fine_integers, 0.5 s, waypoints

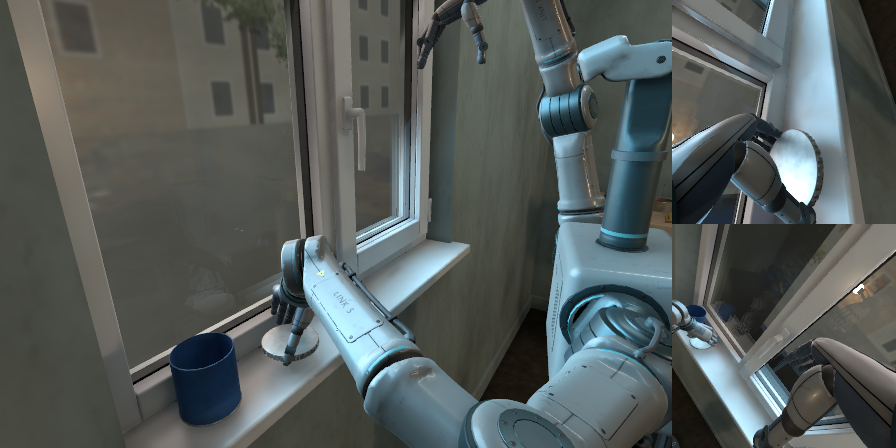R 353 -101 532, 0 0 -100, 99 12 0, 93, tips 15 -10 122, 21 103 119, 4 105 123, -13 105 119, -28 101 98. L 556 222 50, 30 17 -94, -47 88 1, 93, tips 16 10 122, 21 -102 119, 4 -101 123, -12 -95 119, -28 -94 102. Camera 197 709 448, 44 -85 -29, -89 -45 -4
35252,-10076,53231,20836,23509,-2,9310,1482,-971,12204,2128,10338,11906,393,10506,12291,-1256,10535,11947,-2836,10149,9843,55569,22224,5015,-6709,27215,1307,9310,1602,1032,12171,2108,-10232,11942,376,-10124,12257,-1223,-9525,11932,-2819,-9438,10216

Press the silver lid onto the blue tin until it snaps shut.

35173,-10106,53254,20841,23503,13,9310,1481,-970,12204,2128,10337,11907,393,10506,12291,-1256,10535,11947,-2836,10149,9843,57311,26249,14842,-5214,27641,929,8193,1398,-2596,12173,2088,-8115,12326,395,-8425,12283,-1228,-9507,11935,-2825,-9435,10224
